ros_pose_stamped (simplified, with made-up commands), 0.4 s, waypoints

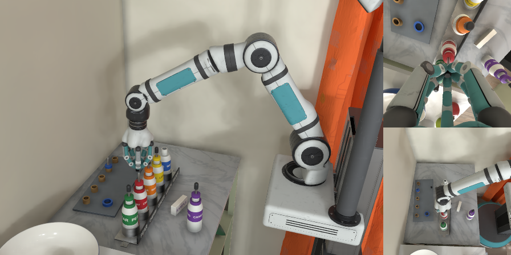R 619 99 237, 3 -1 -100, -87 50 -3, 10, tips 0 -12 146, 13 -3 147, 7 11 147, -7 11 146, -11 -3 147. Base. Camera 139 1166 995, 23 -85 -46, -96 -28 4
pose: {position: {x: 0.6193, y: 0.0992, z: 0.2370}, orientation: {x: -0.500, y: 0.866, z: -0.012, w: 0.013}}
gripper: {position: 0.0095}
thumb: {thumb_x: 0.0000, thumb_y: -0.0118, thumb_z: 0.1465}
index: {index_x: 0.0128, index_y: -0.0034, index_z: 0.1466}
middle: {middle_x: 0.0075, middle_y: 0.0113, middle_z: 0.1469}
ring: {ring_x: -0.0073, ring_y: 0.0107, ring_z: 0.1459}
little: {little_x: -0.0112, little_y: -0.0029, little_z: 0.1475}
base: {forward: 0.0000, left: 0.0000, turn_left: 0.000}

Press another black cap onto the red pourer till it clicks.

pose: {position: {x: 0.6162, y: 0.1022, z: 0.2372}, orientation: {x: -0.500, y: 0.866, z: -0.010, w: 0.011}}
gripper: {position: 0.0000}
thumb: {thumb_x: 0.0000, thumb_y: -0.0019, thumb_z: 0.1407}
index: {index_x: -0.0041, index_y: -0.0001, index_z: 0.1367}
middle: {middle_x: -0.0035, middle_y: -0.0032, middle_z: 0.1361}
ring: {ring_x: 0.0007, ring_y: 0.0016, ring_z: 0.1389}
little: {little_x: 0.0078, little_y: 0.0041, little_z: 0.1345}
base: {forward: 0.0001, left: 0.0001, turn_left: 0.000}
